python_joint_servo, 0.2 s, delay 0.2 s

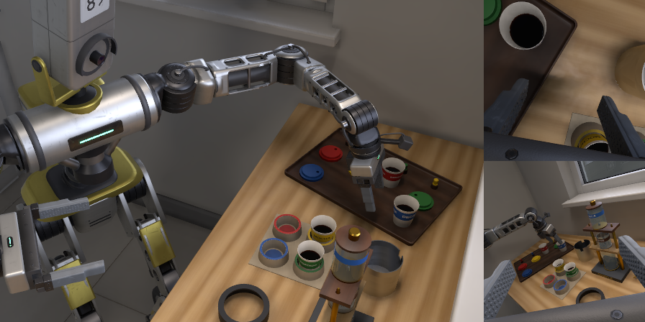R joints 47 30 2 110 -74 80 -13, 433 -141 390, 23 97 -7, 96 -24 -14, 110. L joints 70 83 -65 96 -104 82 44, 444 504 126, 26 15 -95, 52 -85 1, 74. Torso joints 317. Base. Camera 1036 -279 1025, -62 43 -65, 57 82 0
right.servo_j([0.822, 0.532, 0.041, 1.920, -1.300, 1.402, -0.235])
right.gripper.move(0.110)
left.servo_j([1.214, 1.443, -1.129, 1.670, -1.808, 1.438, 0.772])
left.gripper.move(0.074)
torso.move(0.317)
base.move(0.000, 0.000, 0.000)

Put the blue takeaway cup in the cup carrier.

right.servo_j([0.824, 0.532, 0.040, 1.919, -1.299, 1.403, -0.234])
left.servo_j([1.262, 1.321, -1.131, 1.270, -1.853, 1.451, 0.629])
torso.move(0.316)
